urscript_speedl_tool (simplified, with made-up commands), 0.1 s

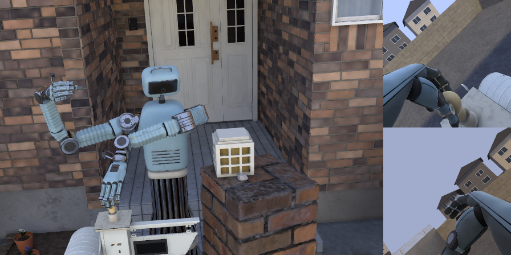R -512 385 1638, 100 3 7, 7 -32 -95, 108, tips 16 23 126, 25 155 127, 7 155 127, -11 156 122, -28 156 103. L -378 825 1434, 1 100 -1, 19 1 98, 47, tips 17 -58 128, 25 -122 127, 7 -122 127, -11 -116 123, -28 -119 106. Camera 2122, -2 34 94, 100 6 0

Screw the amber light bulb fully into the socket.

right: speedl(in_tool([0.000, 0.000, 0.000, 0.00, 0.00, 0.00]), a=5)
right: rq_move(0)
right: set_thumb([0.000, 0.000, 0.000])
right: set_index([0.000, 0.000, 0.000])
right: set_middle([0.000, 0.000, 0.000])
right: set_ring([0.000, 0.000, 0.000])
right: set_little([0.000, 0.000, 0.000])
left: speedl(in_tool([-0.005, 0.002, 0.011, 0.00, 0.00, 1.45]), a=5)
left: rq_move(179)
left: set_thumb([0.000, 0.000, 0.000])
left: set_index([0.000, 0.000, 0.000])
left: set_middle([0.000, 0.000, 0.000])
left: set_ring([0.000, 0.000, 0.000])
left: set_little([0.000, 0.000, 0.000])
